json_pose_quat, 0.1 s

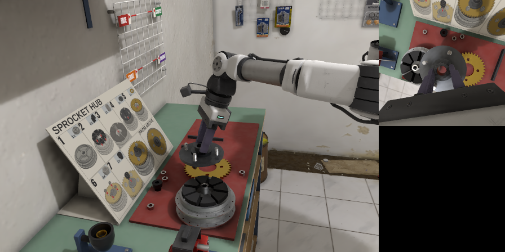R 627 296 155, 23 24 -94, 76 -65 2, 36. Base. Camera 193 902 558, 56 -71 -42, -80 -60 -5
{"arm": {"position": [0.627, 0.296, 0.155], "rotation": [0.062, -0.896, -0.412, -0.157], "gripper": 0.036}, "base": [0.000, 0.000, 0.000]}

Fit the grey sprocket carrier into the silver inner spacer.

{"arm": {"position": [0.608, 0.333, 0.156], "rotation": [0.077, -0.878, -0.444, -0.159], "gripper": 0.023}}
